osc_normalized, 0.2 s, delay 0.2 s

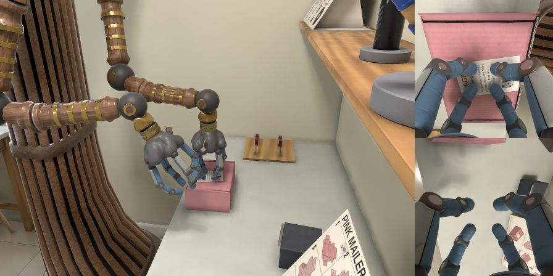R 494 -268 952, 51 3 -86, 64 -68 36, 50, tips 0 -35 179, 35 0 178, 0 34 179, -34 0 179. L 524 -46 864, 1 0 -100, -68 -73 -1, 37, tips 0 28 179, 28 0 179, 0 -28 179, -28 0 179. Base. Camera 735 -1123 1490, -18 90 -40, 98 19 -2

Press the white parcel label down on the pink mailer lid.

[-0.005, 0.002, 0.003, 0.000, 0.000, 0.000, 0.49, 0.000, 0.000, 0.000, 0.000, 0.000, 0.000, 0.000, 0.000, 0.000, 0.000, 0.000, 0.000, -0.017, 0.222, 0.102, -0.021, -0.035, 0.000, 0.58, 0.000, 0.008, 0.000, 0.000, 0.000, 0.000, 0.003, -0.007, -0.002, -0.006, -0.001, 0.000, 0.000, 0.000, 0.000]
